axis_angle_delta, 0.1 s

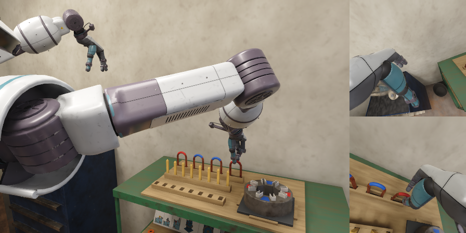R 819 -548 135, 0 0 -100, 94 -35 0, 10, tips 22 36 153, 23 80 155, 9 54 93. L 771 179 592, 0 0 -100, -100 0 0, 119, tips 21 14 152, 30 -130 154, 6 -130 154. Base. Camera -310 -596 582, 93 30 -20, 30 -95 -3

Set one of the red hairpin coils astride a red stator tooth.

right position: 0.1 0.1 -1.0; rotation: -0.11 -0.99 0.09 0.1; gripper: 0.5; thumb: -0.1 0.4 0.0; index: 0.1 -0.4 0.0; middle: 0.0 0.0 0.0
left position: 0.1 0.0 0.0
base: 0.0 0.0 0.0
